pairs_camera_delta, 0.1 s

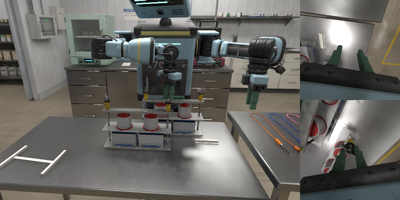R 89 -17 942, 0 93 36, 65 27 -71, 24. L 389 15 758, 0 94 35, -19 35 -92, 42. Base. Camera 587, 0 -94 -35

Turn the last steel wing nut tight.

R: position x=+1 y=+0 z=+0 rotation rx=+0.0 ry=+23.4 rz=+8.8 grip=-1 | L: position x=+0 y=+0 z=+0
